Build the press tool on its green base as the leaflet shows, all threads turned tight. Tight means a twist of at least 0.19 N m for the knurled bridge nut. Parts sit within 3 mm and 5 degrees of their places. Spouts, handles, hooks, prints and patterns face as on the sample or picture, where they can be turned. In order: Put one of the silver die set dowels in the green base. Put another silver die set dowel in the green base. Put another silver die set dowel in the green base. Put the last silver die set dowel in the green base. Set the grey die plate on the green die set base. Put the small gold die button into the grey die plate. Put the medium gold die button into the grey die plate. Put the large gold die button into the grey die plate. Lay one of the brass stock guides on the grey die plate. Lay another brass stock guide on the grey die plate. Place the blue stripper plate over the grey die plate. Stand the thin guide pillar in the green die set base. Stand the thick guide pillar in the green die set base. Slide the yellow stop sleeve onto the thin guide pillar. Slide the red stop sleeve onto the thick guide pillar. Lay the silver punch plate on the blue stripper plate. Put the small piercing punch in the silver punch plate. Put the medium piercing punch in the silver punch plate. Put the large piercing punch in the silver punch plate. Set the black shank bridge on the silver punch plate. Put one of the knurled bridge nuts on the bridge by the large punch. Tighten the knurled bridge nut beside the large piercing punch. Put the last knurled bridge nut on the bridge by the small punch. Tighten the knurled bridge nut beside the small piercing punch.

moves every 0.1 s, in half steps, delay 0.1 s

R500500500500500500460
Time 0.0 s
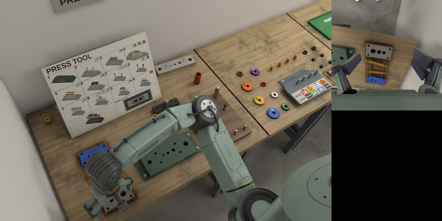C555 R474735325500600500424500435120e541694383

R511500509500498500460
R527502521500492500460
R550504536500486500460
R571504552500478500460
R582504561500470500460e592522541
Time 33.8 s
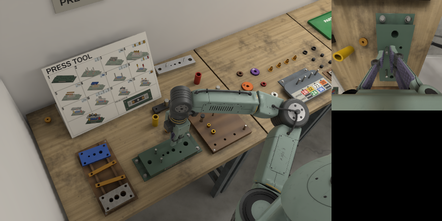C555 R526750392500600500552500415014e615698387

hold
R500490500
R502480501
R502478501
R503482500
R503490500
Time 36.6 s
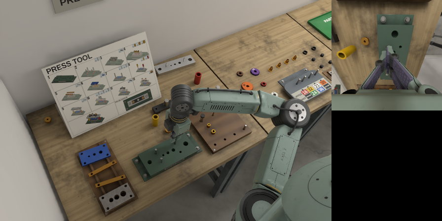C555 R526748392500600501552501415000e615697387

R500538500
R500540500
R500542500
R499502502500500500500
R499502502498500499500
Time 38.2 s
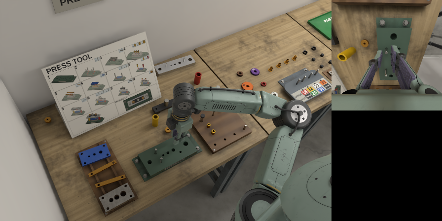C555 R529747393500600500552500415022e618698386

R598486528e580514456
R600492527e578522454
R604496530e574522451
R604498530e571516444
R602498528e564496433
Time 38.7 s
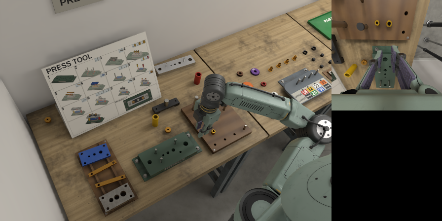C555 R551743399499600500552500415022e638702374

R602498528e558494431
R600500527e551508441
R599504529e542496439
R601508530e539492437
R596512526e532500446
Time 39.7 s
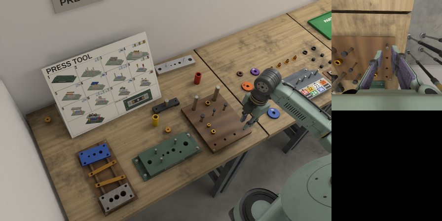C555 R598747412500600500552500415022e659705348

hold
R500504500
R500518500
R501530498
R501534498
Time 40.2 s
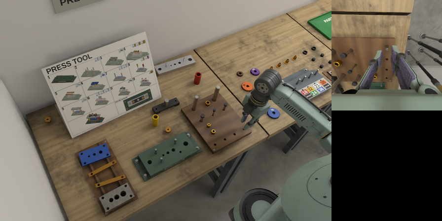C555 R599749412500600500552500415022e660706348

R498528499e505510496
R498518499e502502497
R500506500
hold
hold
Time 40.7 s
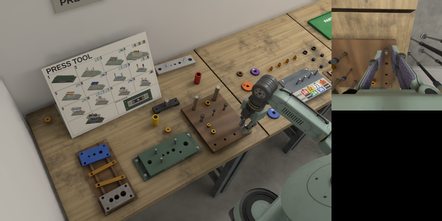C555 R599755412500600500552500415022e661709348

R500500500500500500478
hold
hold
hold
hold
hold
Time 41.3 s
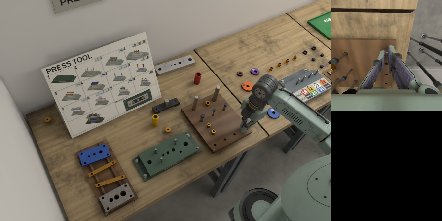C555 R599755412500600500552500415007e661709348

hold
hold
hold
hold
hold
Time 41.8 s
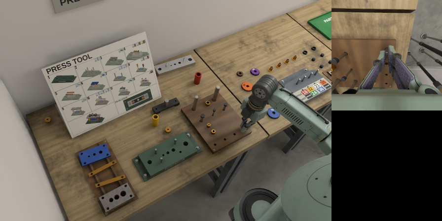C555 R599755412500600500552500415006e661709348

hold
R500478500
R497458500
R486442495
R470438487e484460508
R441444475e478456516
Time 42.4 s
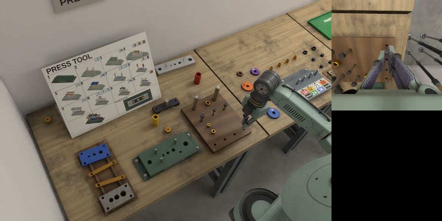C555 R598747411500600500552500415006e659706348

R414456464e471460528
R399472457e465462536
R396484455e461464538
R396492455e455466541
R393498452e451486556
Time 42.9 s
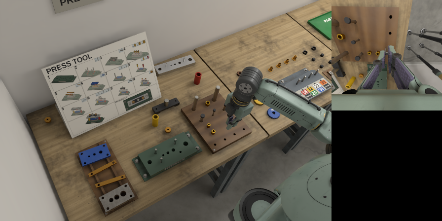C555 R576737402501600500552500415006e651694356

R393500452e444502568
R394504453e438494563
R395510456e431498566
R399518457e424510568
R408534462e430510557
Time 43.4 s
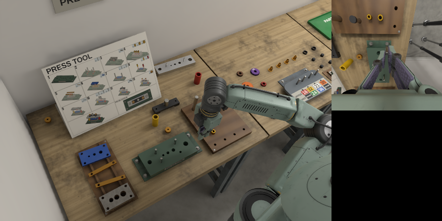C555 R547737389501600500552500415006e635691372

R426546468
R453548479e463524535
R481540492e484546531
R496522499e499536517
R500508500
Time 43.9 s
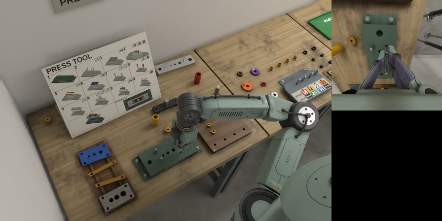C555 R531748382500600500552500415006e621696384

hold
hold
hold
R500502500
R498504499
R498508499
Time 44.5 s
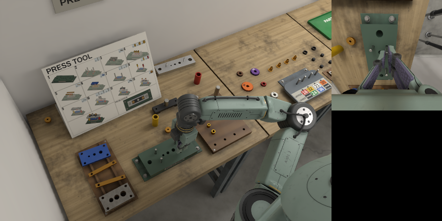C555 R531749382500600500552500415006e621698385

R500510500
R500512500
R500512500
R500516500
R500522500
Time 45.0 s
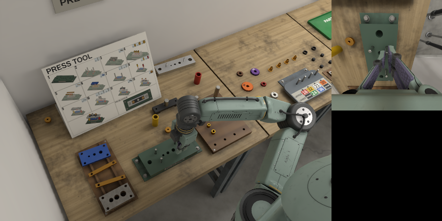C555 R531750382500600500552500415006e621699385

R499502502
hold
hold
hold
hold
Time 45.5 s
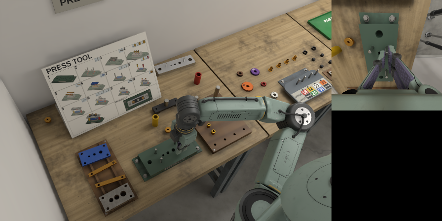C555 R531751382500600499552499415006e621700385

hold
R500500500500500500500
hold
hold
hold
R500500500500500500510
R500500500500500500507
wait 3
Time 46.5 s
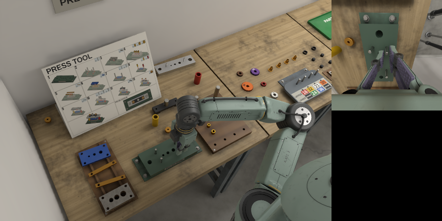C555 R531751382500600499552499415013e621700385

hold
R500488500
R500478500502500501500
R501474498
R503480500
R502488501
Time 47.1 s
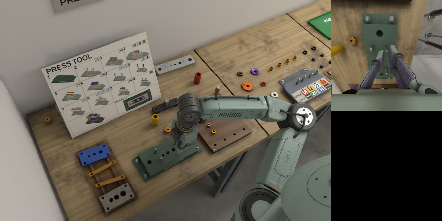C555 R531747382500600500552500415014e621699385

hold
hold
R500500500500500500486
hold
hold
hold
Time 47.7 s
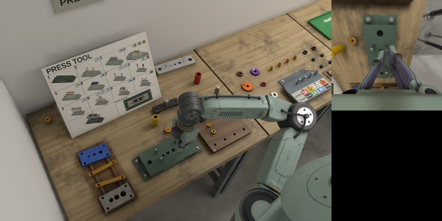C555 R531746382500600500552500415007e621698385

hold
hold
hold
hold
R500504500
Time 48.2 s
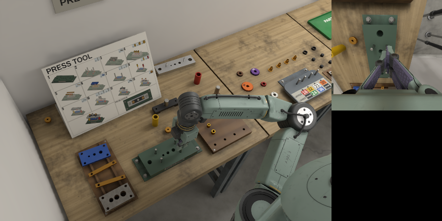C555 R531746382500600500552500415000e621698385

R500508500
R500510500
R500512500
R500512500
R500512500
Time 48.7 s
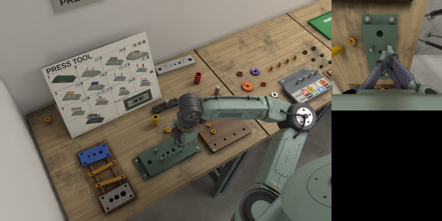C555 R531748383500600500552500415000e621699385

R500518500
R500522500e503504500
R500526500
R501532498
R503536500
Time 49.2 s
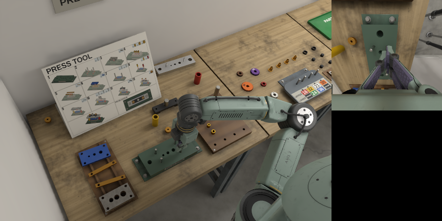C555 R531748383499600501552501415000e621699385

R502538501
R502540501
R500542500
R500542500
R499502502
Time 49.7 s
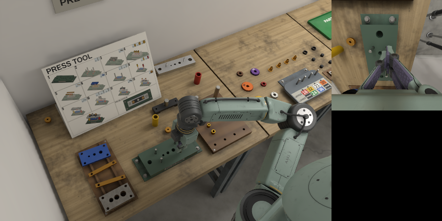C555 R531750382499600502552502415000e621700385

hold
hold
hold
R501504498
hold
R501502498500500500540
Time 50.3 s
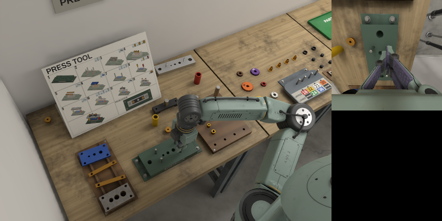C555 R531749383500600500552501415000e621700385

R501496498498500499540
R495488494498500499540
R479478481500500500540
R459474465500500500540e455468508
R436482448500500500540e433462514
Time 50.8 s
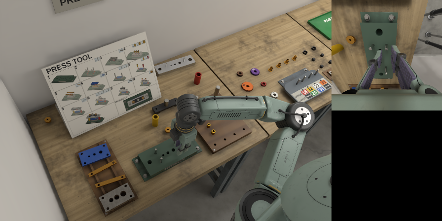C555 R530747381500600500552500415028e619699386

R424492438500500500539
R416498432e397498532
R416502432e390506528
R417506433e395498518
R416506432e388510514
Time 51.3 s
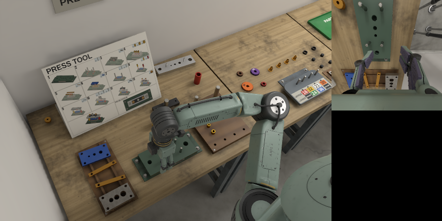C555 R510745365500600500552500415073e596694392

R419506432e387516509
R419508435e392504495
R419510435e398490484
R420514433e397508483
R422518437e395532485
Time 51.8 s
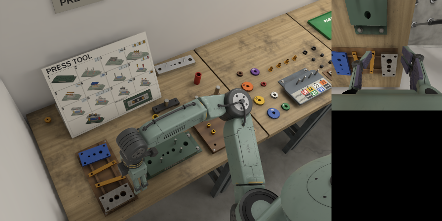C555 R488747347501600500552500415076e566694391

R435524450e417530483
R455526463
R478522480
R491512493
hold
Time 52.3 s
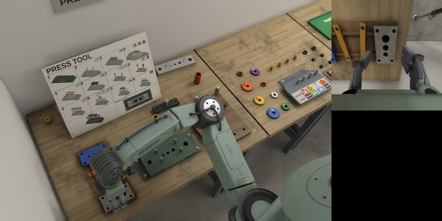C555 R473752335500600500552500415076e546699387

hold
R502500501
hold
R502502501500500500494
R502508504
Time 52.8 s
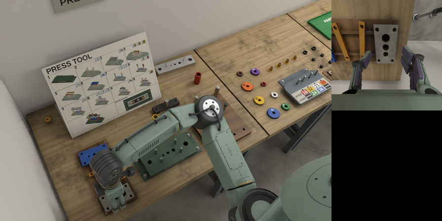C555 R473753335500600500552500415076e546699387

R501518508
R499530507
R499534502
R500524500
R500510500
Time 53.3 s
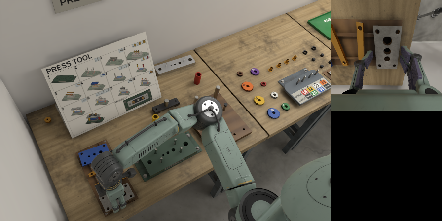C555 R473759336500600500552500415070e546702389

hold
hold
R500500500500500500460
R500500500500500500460
R500500500500500500460
R500500500500500500460
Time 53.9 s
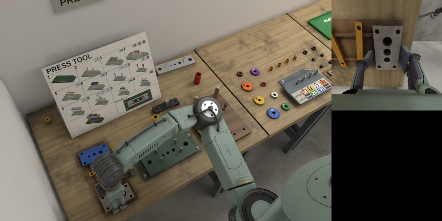C555 R473760336500600500552500415063e546703389

R500500500500500500460
R500500500500500500490
R500500500500500500490
R500500500500498500490
hold
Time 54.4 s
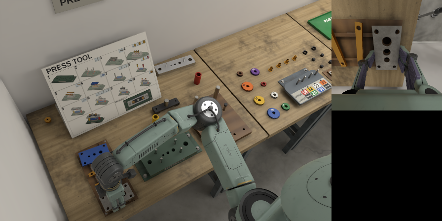C555 R473760336500600500552500415058e546703389

hold
R500500500500500500500
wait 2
R500496500
R503490502e506488499
R516472515
R531454532
R554446552
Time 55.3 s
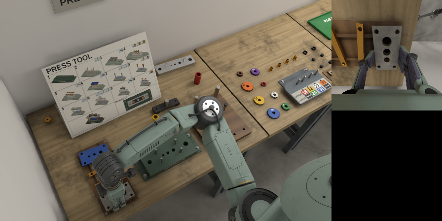C555 R474758337500600500553500415058e548702389

R567452567e590488521
R575462573e602492521
R578468576e603498517
R580472577e601508513
R580474580e601512507
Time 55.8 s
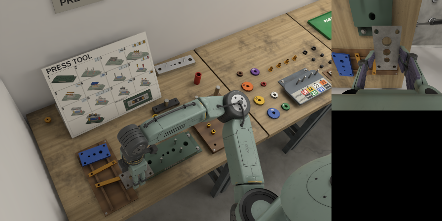C555 R492747354499600500553500415058e572700395

R578478578e597514502
R578480578e601496490
R576490574e602486480
R565500563e585498482
R543514543e553510490
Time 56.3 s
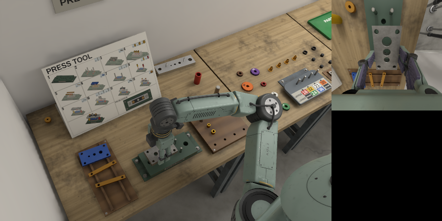C555 R513743375499600499553500415058e599701394

R521522522e527514498
R508516506e507510501
R502502501e502504501
Re500498500
hold
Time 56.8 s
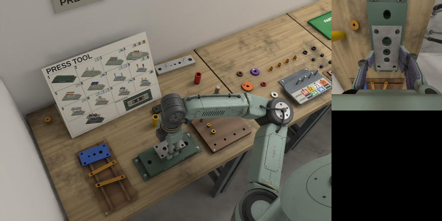C555 R519747381500600500553500415058e607704393

hold
R498498499
R499502502
R499506502
R500506500
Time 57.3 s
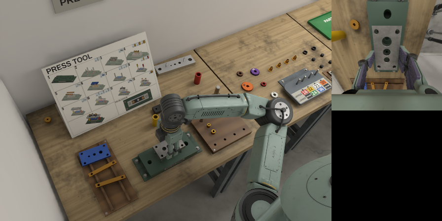C555 R518748381500600500553500415058e606705393

R500506497
R501510498
R502514501
R502518501
R502496501
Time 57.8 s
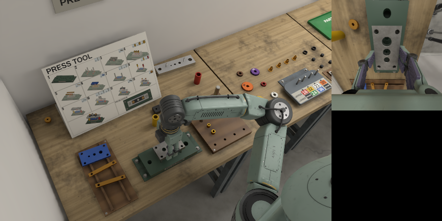C555 R518749381500600500552500415058e606705393

hold
hold
hold
hold
hold
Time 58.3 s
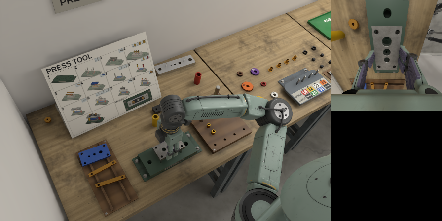C555 R518749381500600500553500415058e606706393

R500500503500498500500
R499502504500496500500
R498504503503500500500
R497504500502502501500
R498504499
R501500498
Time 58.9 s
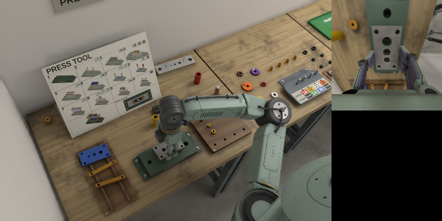C555 R518749381501600500552500415058e606706393

R504498498501498498500
R504498501501496498500
R503498502501500498500
R505498504501504498500
R502498504501500498500
